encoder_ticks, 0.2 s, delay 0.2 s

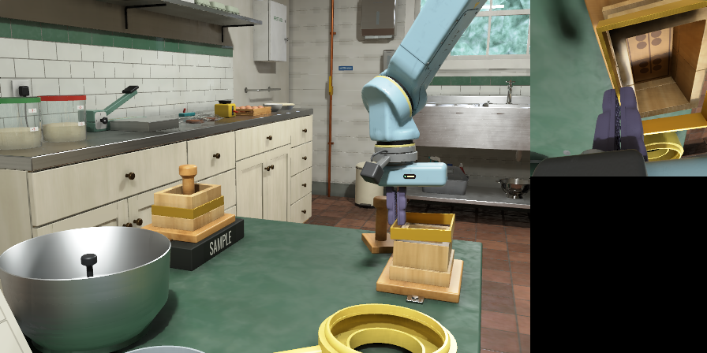R joints -28 31 -39 121 18 50 44, 466 -11 100, -7 3 -100, -100 -1 7, 2. Torso joints 461. Camera 337 821 320, 39 -90 -18, -92 -40 0
1730,2397,1602,3428,2248,2612,2551,2,461

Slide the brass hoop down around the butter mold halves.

1716,2391,1600,3448,2265,2575,2562,0,461
